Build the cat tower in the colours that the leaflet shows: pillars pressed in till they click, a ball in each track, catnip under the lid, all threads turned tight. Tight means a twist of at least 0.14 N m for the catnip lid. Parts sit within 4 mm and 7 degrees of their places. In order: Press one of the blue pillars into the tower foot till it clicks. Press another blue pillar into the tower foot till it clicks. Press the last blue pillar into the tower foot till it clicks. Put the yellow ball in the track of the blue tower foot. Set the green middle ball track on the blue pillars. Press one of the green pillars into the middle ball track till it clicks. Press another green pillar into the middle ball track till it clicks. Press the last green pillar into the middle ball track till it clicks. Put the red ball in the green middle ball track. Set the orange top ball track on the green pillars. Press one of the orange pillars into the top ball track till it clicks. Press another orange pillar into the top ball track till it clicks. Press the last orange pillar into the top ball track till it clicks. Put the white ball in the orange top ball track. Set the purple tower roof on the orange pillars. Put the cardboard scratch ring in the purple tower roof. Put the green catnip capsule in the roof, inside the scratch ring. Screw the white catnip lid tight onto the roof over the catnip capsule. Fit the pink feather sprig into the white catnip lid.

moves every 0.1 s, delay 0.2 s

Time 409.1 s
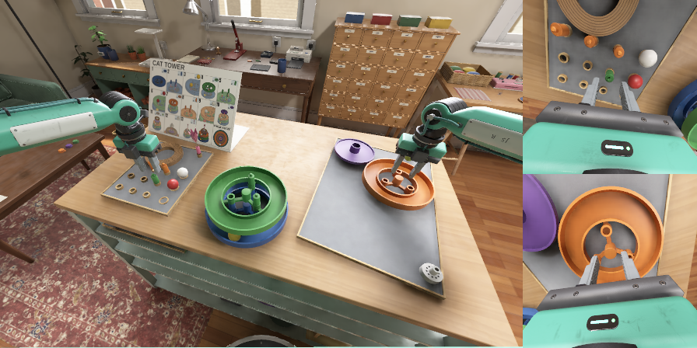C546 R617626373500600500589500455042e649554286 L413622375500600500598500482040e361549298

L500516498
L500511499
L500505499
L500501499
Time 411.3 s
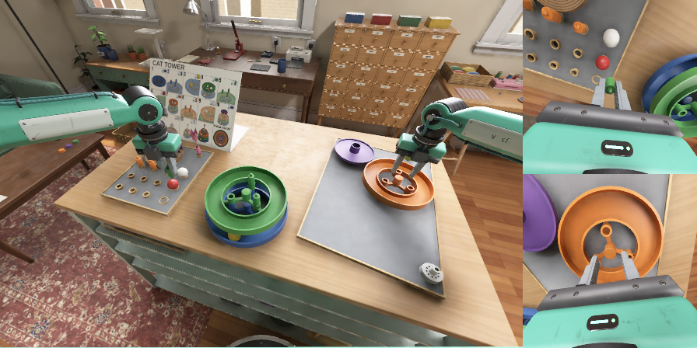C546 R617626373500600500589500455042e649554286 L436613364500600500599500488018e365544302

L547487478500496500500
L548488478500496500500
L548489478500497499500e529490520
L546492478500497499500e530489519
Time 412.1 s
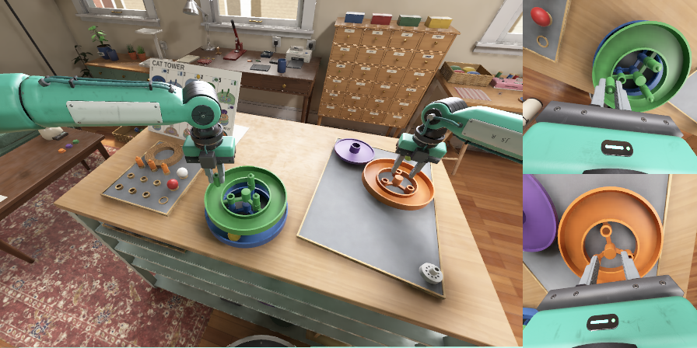C546 R617626373499600500589501455042e648554286 L474604346500600500600500498018e385535317

L506510496
L500507498
L499502499
hold
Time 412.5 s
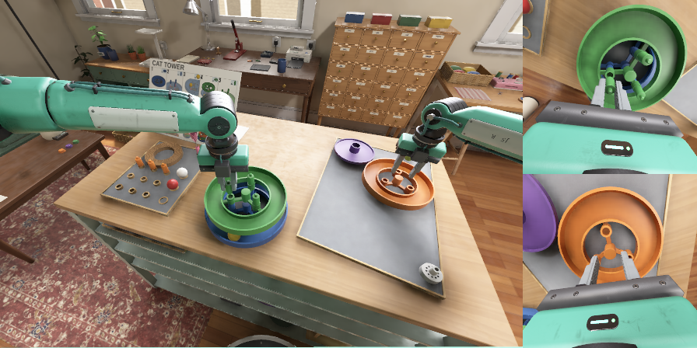C546 R616626373499600500589501455042e648554286 L480608344500600500600500499018e391537320

hold
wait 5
L498499499
hold
hold
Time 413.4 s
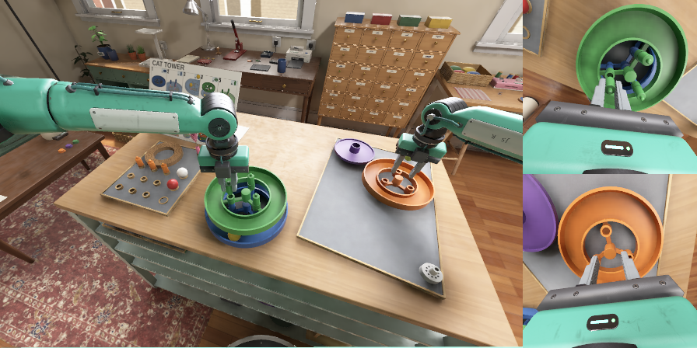C546 R617626373499600500589501455042e648554286 L480609344500600500600500499018e391537321

hold
L499505499
L499511500
L499513500
L499511499
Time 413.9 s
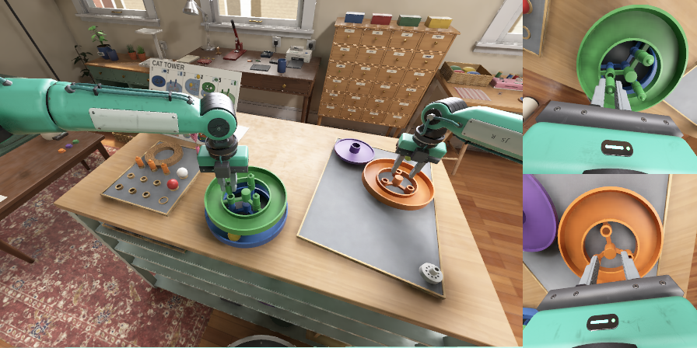C546 R617626373499600500589501455042e648554286 L480609344500600500600500499018e391538321

L499510499
L499511499e502504502
L499510499
L498512499
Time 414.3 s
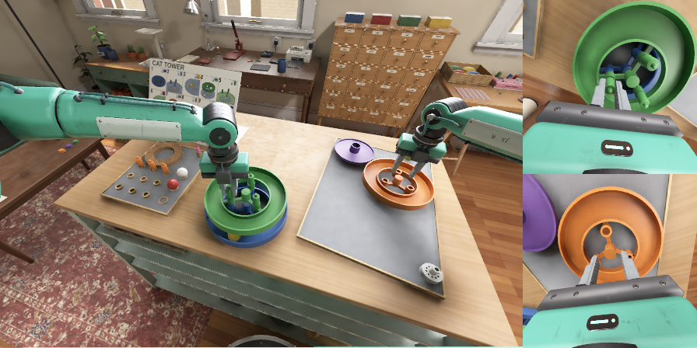C546 R617626373499600500589501455042e648554286 L480614344500600500600500499018e391540321

L498513499
hold
hold
hold
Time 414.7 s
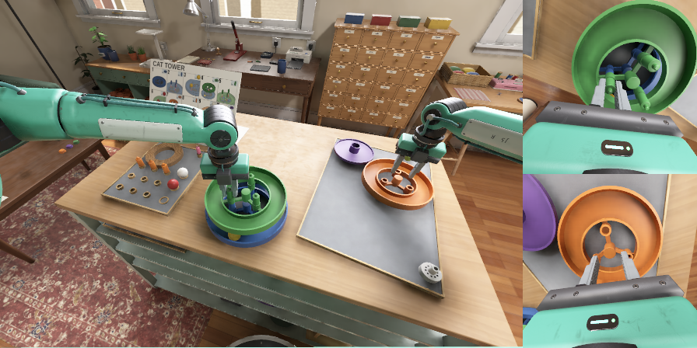C545 R617626374499600500589501455042e648554287 L480615345500600500600500499018e392540322

L498508499
L498504499
L499501499
L499498499
hold
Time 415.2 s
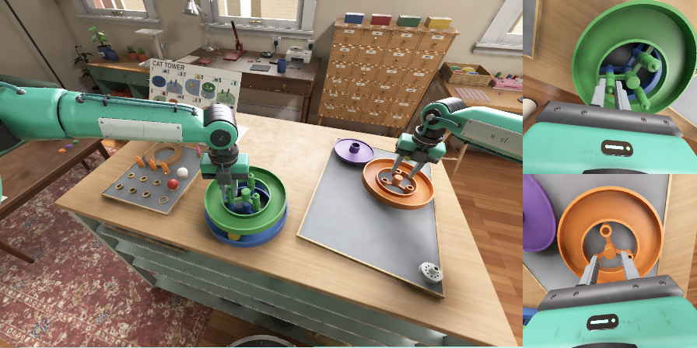C546 R616626374499600500589501455042e648554287 L480615345500600500600500499018e391540322

hold
L499498498
hold
hold
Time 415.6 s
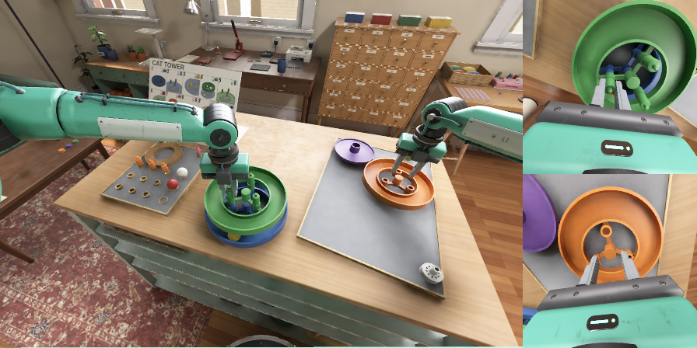C546 R617626373499600500589501455042e648554286 L480615344500600500600500499018e391540321

hold
L499499499500500499515
hold
hold
L499499499
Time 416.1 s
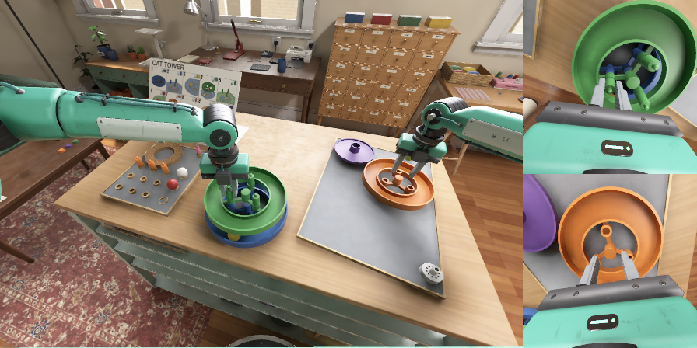C546 R617626373499600500589501455042e648554286 L480615344500600500600500499030e391540321

L499494499
L499482500
L491473503
L476472510e484488488
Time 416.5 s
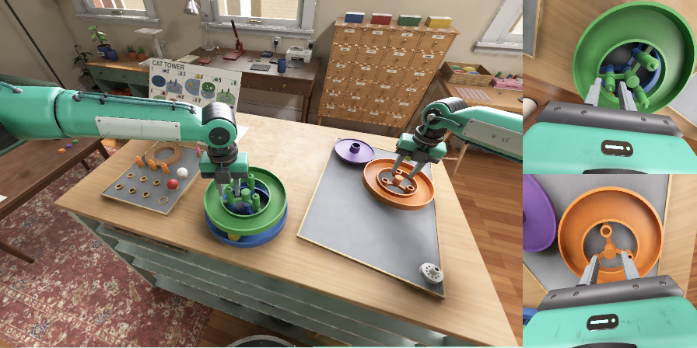C546 R617626373499600500589501455042e648554286 L480613344501600500600499499033e391540321

L461480517e475494483
L452492521e471502481
L449504523500500500520e472510482
L449510523e475511483
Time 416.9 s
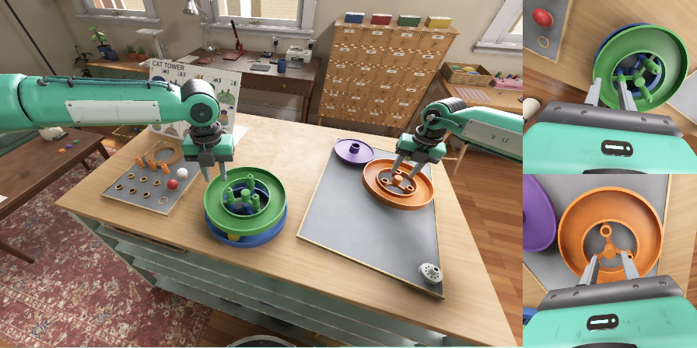C546 R616626373499600500589501455042e648554286 L469604350501600500600499499033e384536316

L450513522500500501500e479511485
L451515522e481512486
L452518522e484513488
L454521521
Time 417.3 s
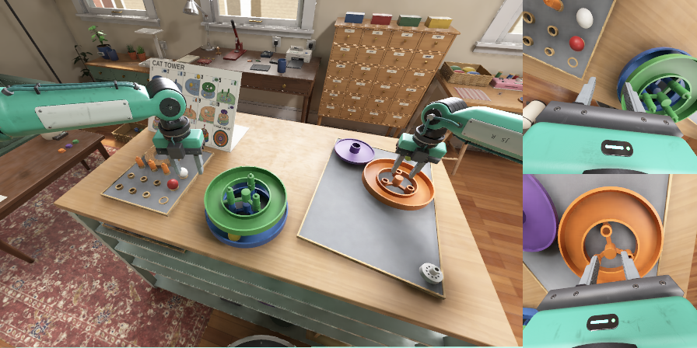C546 R617626373499600500589501455042e648554286 L449608360500600500600500499053e373539308

L461523518
L472524512
L483522507
L492518503
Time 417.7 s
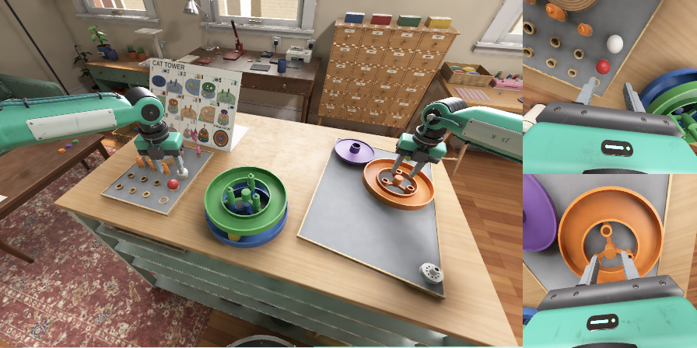C546 R617626373500600500589500455042e649554286 L432617368501600500600499499053e367545303

L497512500
hold
hold
L500499499
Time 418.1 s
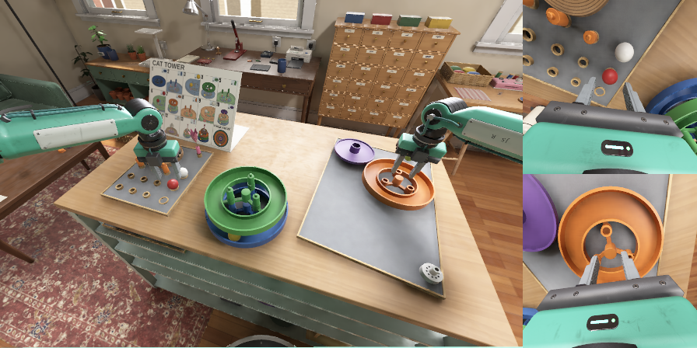C546 R617626373499600500589500455042e649554286 L428624370500600500600500499053e366549303

hold
hold
hold
L501499499
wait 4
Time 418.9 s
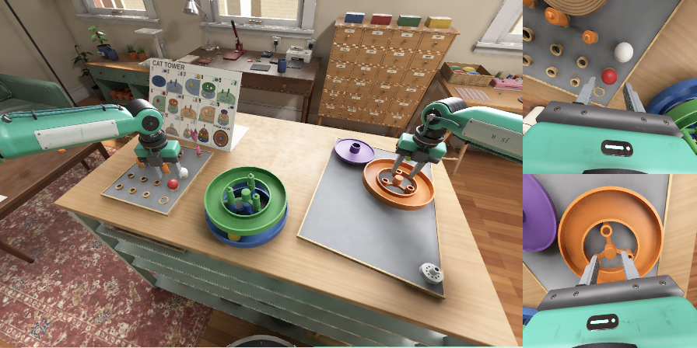C546 R617626373500600500589500455042e649554286 L429624370500600500600500499053e366549303

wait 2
L499508499
L498516499e504506505
L498521498e504507505
L499519498500500500500e504507505
L500515498
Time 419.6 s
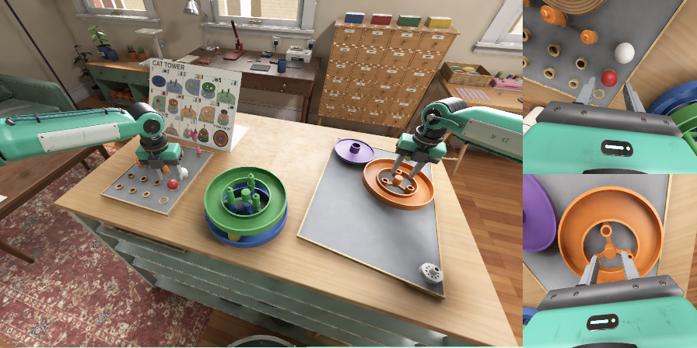C546 R617626373499600500589501455042e649554286 L428628370500600500600500500053e366550303

L500509499
L500504499
hold
hold
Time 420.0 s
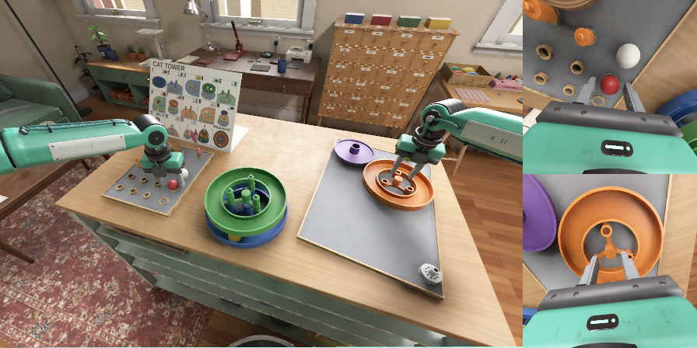C546 R617627373500600500589500455042e649555286 L428635370500600500600500500053e367554304

L499499499500500500478
hold
hold
hold
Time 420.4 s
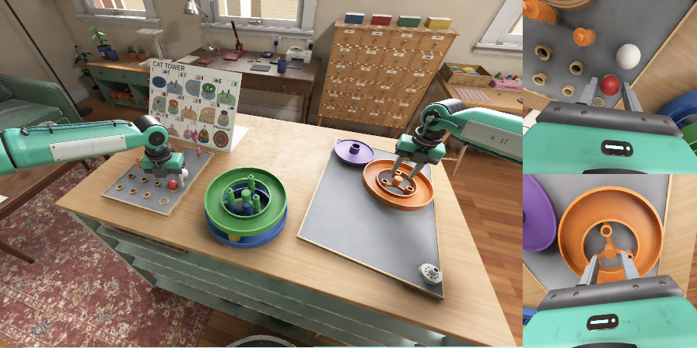C546 R617627373499600500589500455042e649555286 L428635370500600500600500500037e367554304

hold
L500499499500500500494
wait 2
L500490499
L502480497
L511470490500502500500
L521465482500504500500
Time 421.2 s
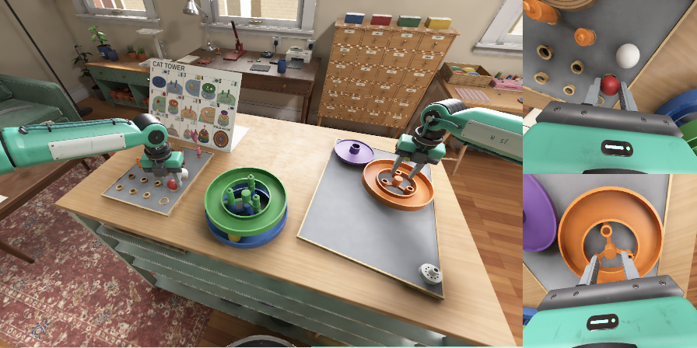C546 R617627373500600500589500455042e649555286 L429633370500600500600500500034e367553304

L531466475500505500500e504483502
L537472470500506500500e510484507
L541478467500507500500e512486509
L543481465499507500500
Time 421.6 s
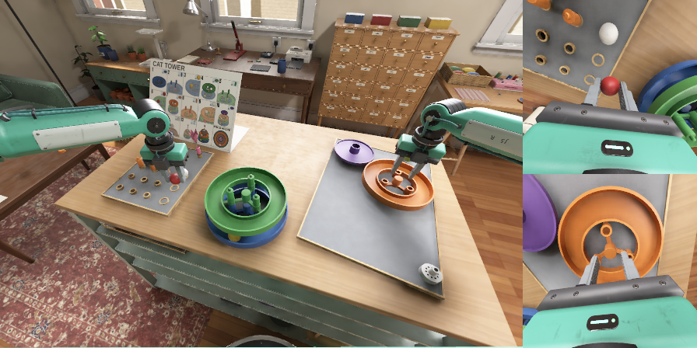C546 R617626373500600500589500455042e649554286 L438619362500600500600500494034e366547304

L544484464499507499500
L544486464500507499500
L544489464500507499500
L544490464500507500500e528490520
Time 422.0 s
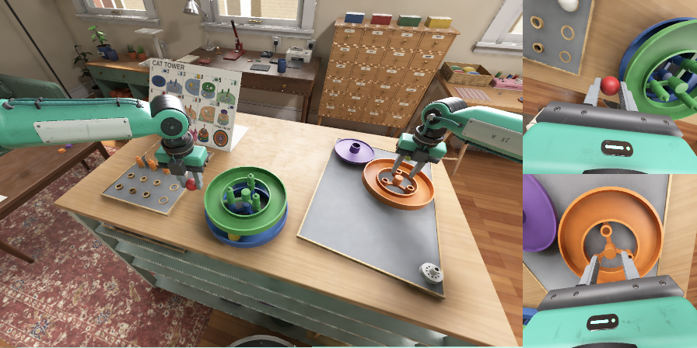C546 R617626373499600500589500455042e648554286 L456611347500600500599500484034e372541308

L543493465499507500500e530488520
L541496466500506500500
L535502470500505499500
L527507477500503499500
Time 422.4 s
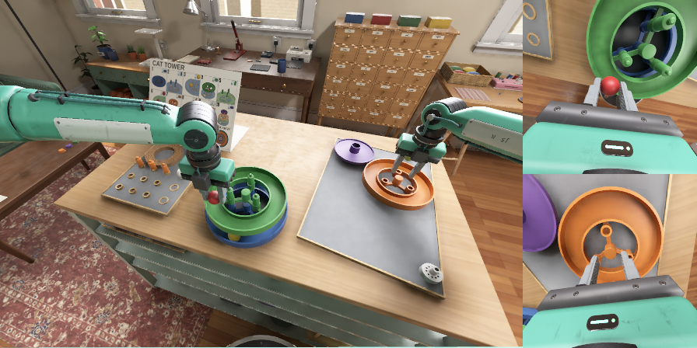C546 R617626373499600500589500455042e648554286 L474608333499600500596501474034e382537315

L515510486499502499500
L506511493
L501507498
hold
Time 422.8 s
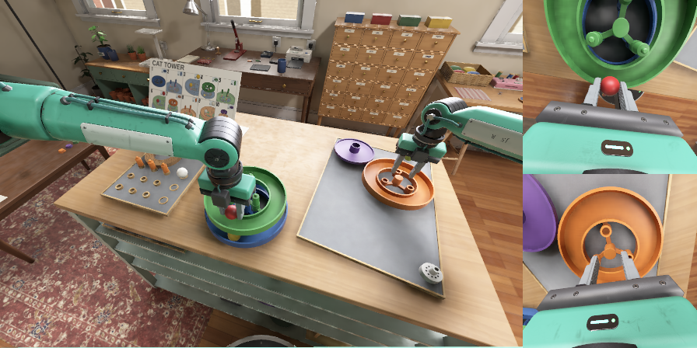C546 R616626373499600500589501455042e648554286 L484611325500600499595500470034e392537321

hold
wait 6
L498500498
hold
hold
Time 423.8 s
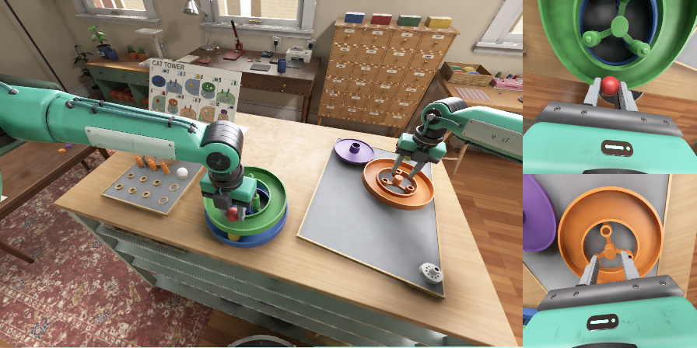C546 R617626373499600500589501455042e648554286 L484613325500600499595500470034e393538322

hold
L498507498
L498514498
L498517498
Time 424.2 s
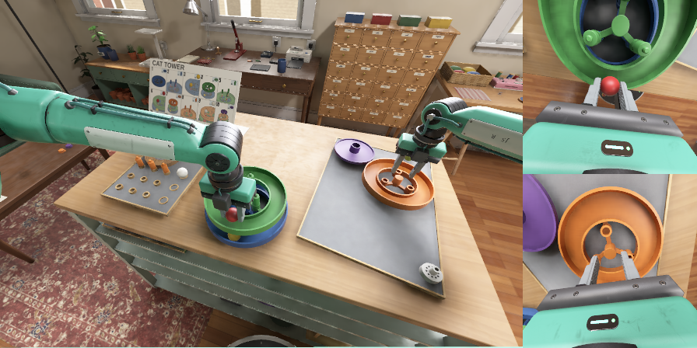C546 R617626373499600500589501455042e648554286 L484613325500600499595500470034e393539322

L499514498501500500512
L499508499
L499502499
hold
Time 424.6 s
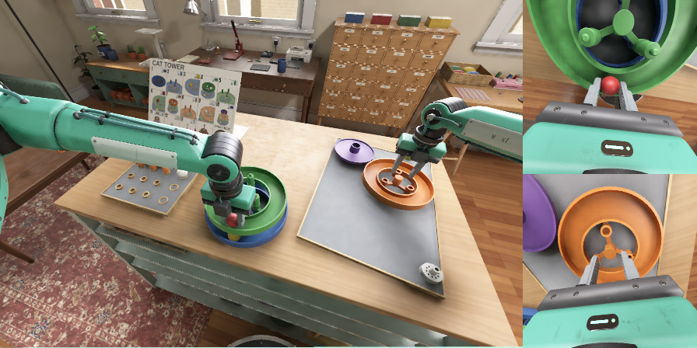C546 R617626373499600500589501455042e648554286 L483619324500600500595500470041e393542323

hold
hold
R499507499 L499489499
R499514499 L499479499e499487497
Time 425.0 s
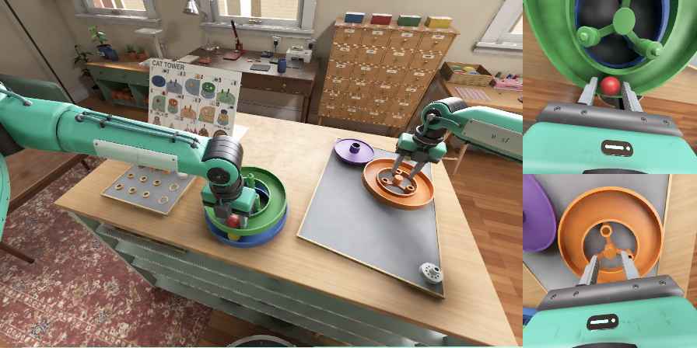C546 R617626373499600500589501455042e648554286 L483620324500600500595500470046e393543323

R500518498 L500478499e499486497
R500517498 L500484499
R499514499 L499491499
R499509500
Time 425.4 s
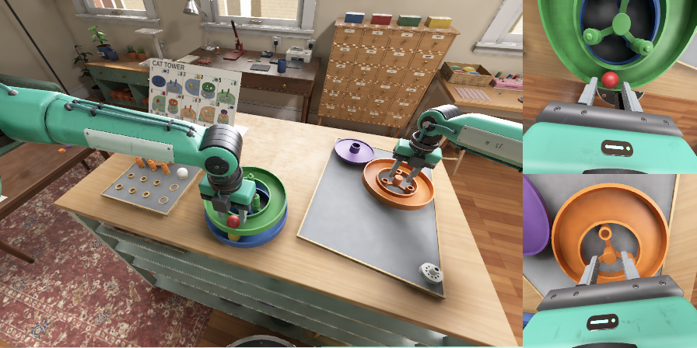C546 R617632373499600500589501455042e648556287 L484613324500600500595500470046e392538322

R499503499500500499500
hold
R499498499
R499499499500500500460
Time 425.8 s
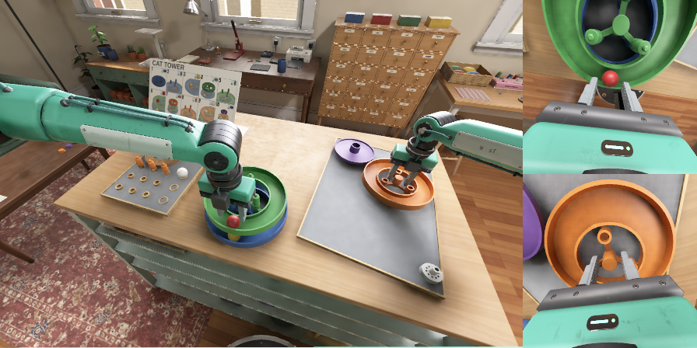C546 R617635373500600500590500455042e648558287 L483611324500600500595500470046e392537321

R499499499500500500460
R499499499500500500460
hold
hold
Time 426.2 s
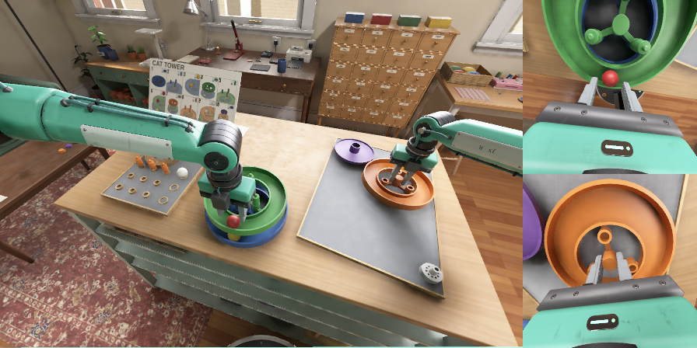C546 R617635373500600500590500456026e648558288 L483612324500600500595500470046e392537321

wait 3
R499489499 L490494506
R497479498 L480489513500501500500
R487466496500499500500 L467488523
R475460494 L458492529500502500500
R463460492500498500500 L453496533500503500500
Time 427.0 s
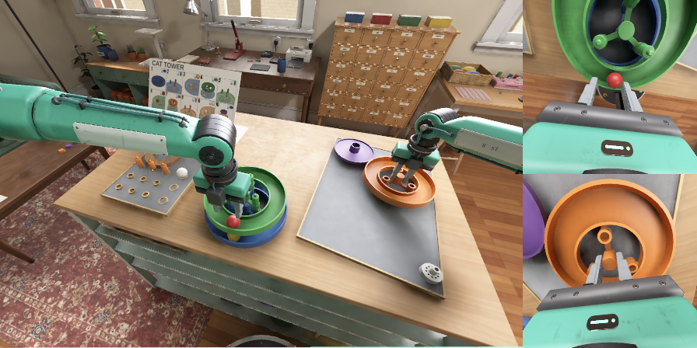C546 R616632373500600500590500455025e648556287 L480609327500600500595500469046e388537319

R454466490500498500500e493486510 L453497533500503500500e472504479
R450471488500498500500e490486513 L454498534500503500500e476503481
R448475488e488488516 L454497534500503501493
R446478487500498500500e486491518 L453499533500503501500
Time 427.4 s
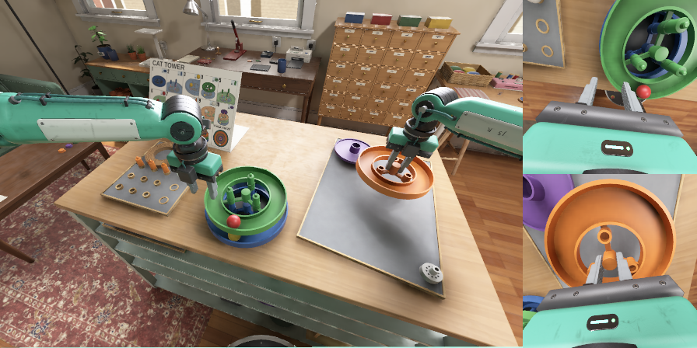C546 R603617370500600500591500457025e647551288 L462607341500600500594499466046e375539310

R445481488500498500500e483491521 L453499533500503500500
R445482488500498500500e481492523 L453500534500504500500
R445483487499498501500e479492524 L453500534501504501500
R445485487500497501500e475489525 L454501534501504501500
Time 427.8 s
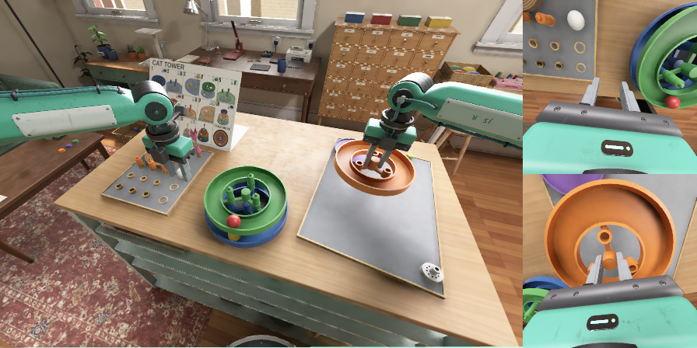C546 R581608366500600500591500460025e642546295 L444607355501600499592499461039e367541303

R445486487 L454501533501503501500
R444487487500498500500 L455502533500503500500
R444488487500498500500 L455503534500503500500
R444490487500497501500 L455505534500503501500e505504506
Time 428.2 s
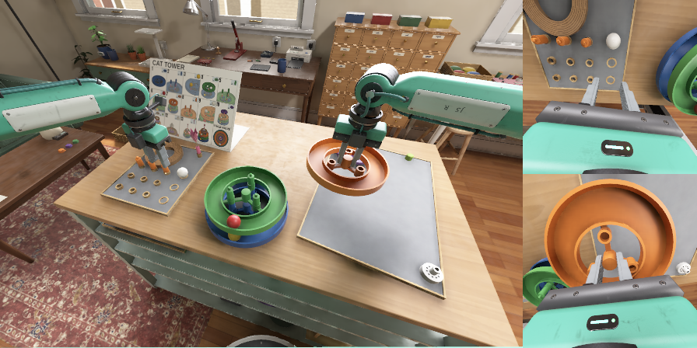C546 R558602361500600500593500462025e633542305 L424607370500600499590500456039e363543299

R445490487500497501500 L455505533501503501500e507504509
R445491487 L457507532501503501500e510505512
R444492487500498500500 L460511530501503500500
R444494487 L469517524
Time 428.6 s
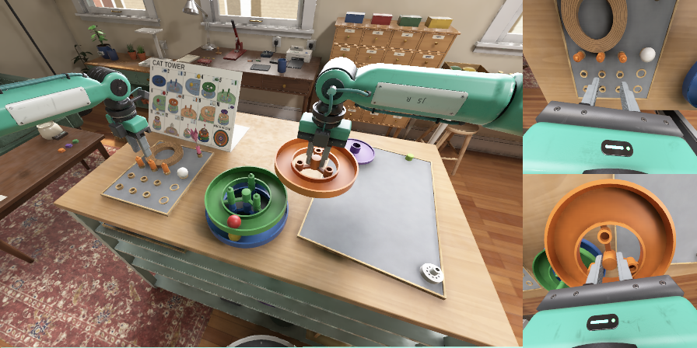C546 R535598356500600500594500466025e619539315 L406610385501600499588499452039e365546301

R444496487500498501500e454495520 L479521516501501501500
R446499487500498501500e454495517 L491519508
R450501488 L498513502
R459506489 L502506499
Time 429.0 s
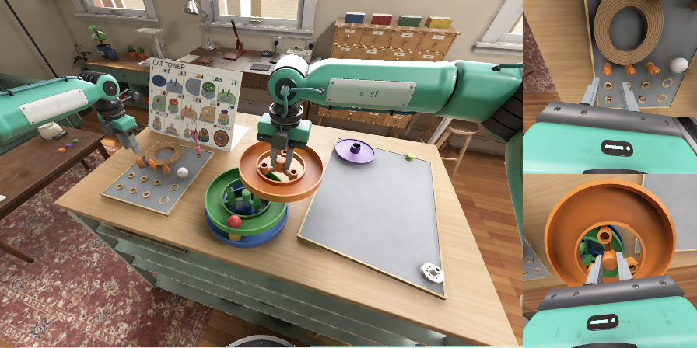C546 R511596351500600500595500468025e601536324 L392617395501600499587499450039e368550305

R469511492500499501500
R483514495 L502499499
R494513498
R500507499
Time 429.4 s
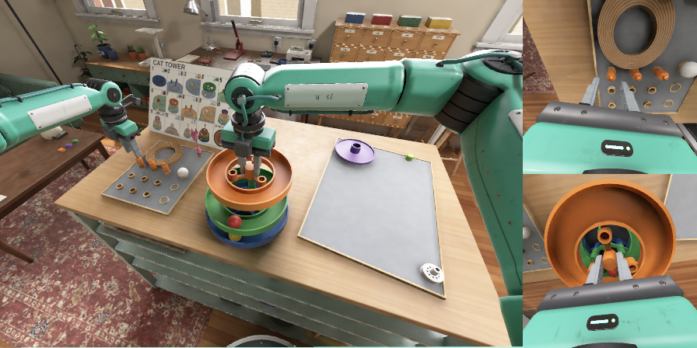C546 R493599348500600500595500469025e585536330 L391621396500600500587500450039e369552306

hold
hold
R500498498
hold
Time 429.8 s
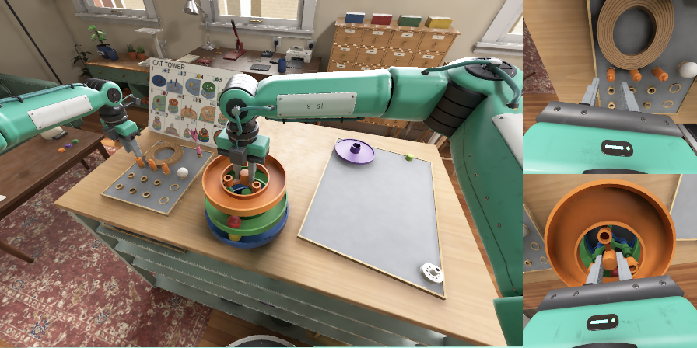C546 R491603347499600500595501470025e583538330 L391621396500600500587500450039e369552306

hold
R503499499 L502498499
L503498499
R503499499
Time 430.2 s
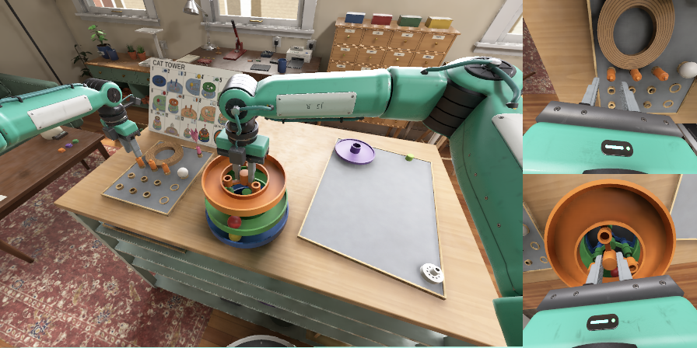C546 R491603347499600500595501470025e583538330 L391621396500600500587500450039e369552306

hold
hold
hold
hold
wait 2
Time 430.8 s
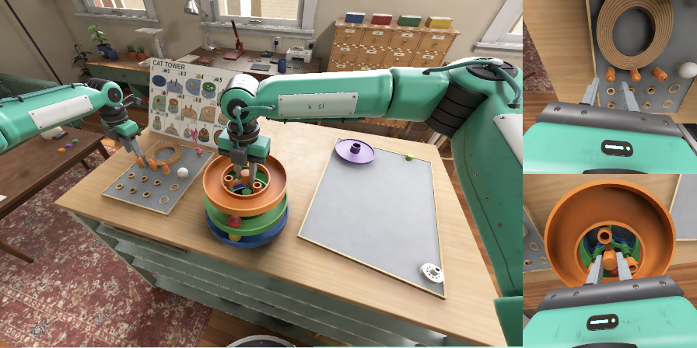C546 R491603347499600500595501470025e583538330 L392621396500600500587500450039e369552306

R500504499
R500508499
R500510499
R501508499
R501507499
R501506499
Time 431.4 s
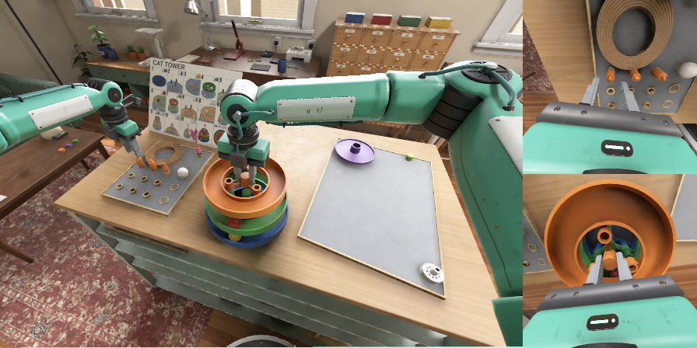C546 R491606347499600500595501470025e583540331 L392621396500600500587500450039e369552306

R501504499
hold
hold
R501499499
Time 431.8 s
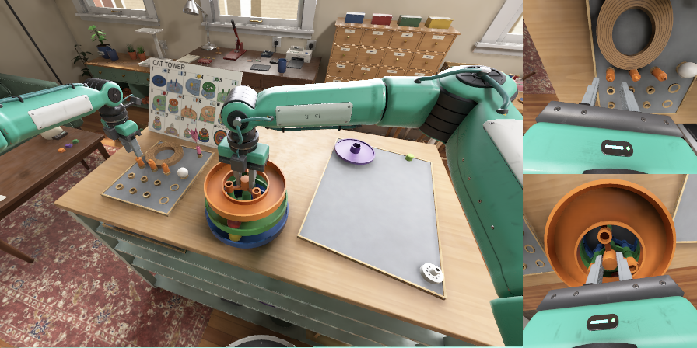C546 R491608347499600500595501470025e583542331 L392621396500600500587500450039e369552306

hold
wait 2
R501499499500500500514 L502507498
L503516499
L502521499500501500500
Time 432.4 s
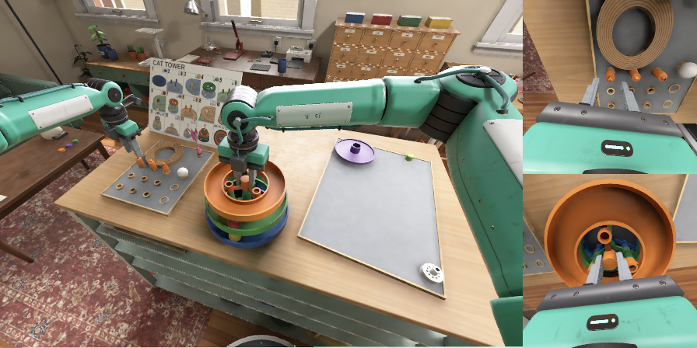C546 R491608347499600500595501470025e583542331 L392621396500600500587500450039e369552306

L501520499
L501516498
R501498499 L501509499500500501461
R501491498 L501503499
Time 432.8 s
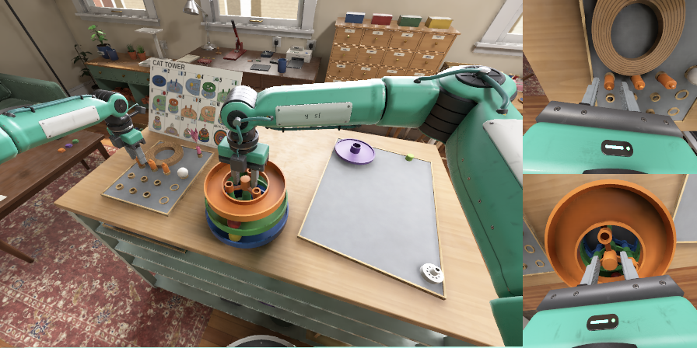C546 R491608347499600500595501470039e583542331 L392630396500600500586500449039e370556307

R502484498 L501500499500500500500
R502482498
R501486499
R500492499
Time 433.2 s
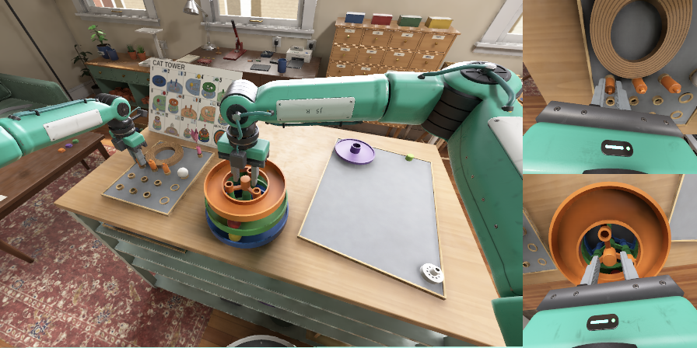C546 R491604347499600500595501470039e583540331 L392632396500600500586500449018e370557307

hold
R501499499
hold
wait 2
R510494505 L501492499
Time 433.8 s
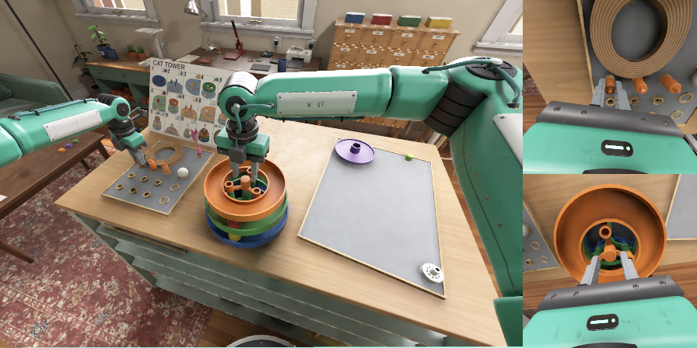C546 R491602347499600500595501470039e583538330 L392632396500600500586500449018e370557307

R520490511 L502483499
R533491519 L506471497500499500500e501486500
R542496525500499500500 L513464494500498500500
R548499529 L526460490500497500500
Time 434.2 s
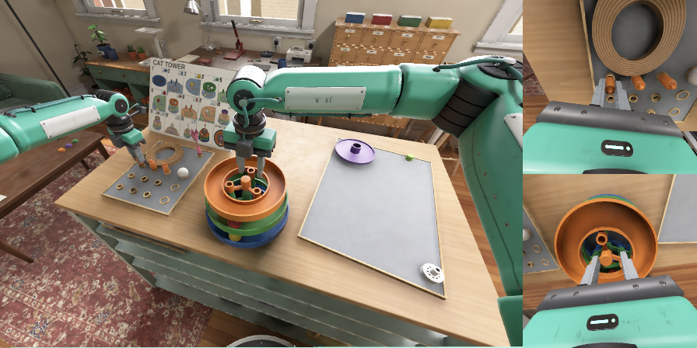C546 R496599350499600500595501470039e587538329 L393628396500600500586500449018e370556307

R548501529501499500500 L537462486500496500500
R548502529501498500500e528504490 L544466483500496500500
R547502529500498500515 L547471481500496500500
R547502530 L549475480499495500500e509486506
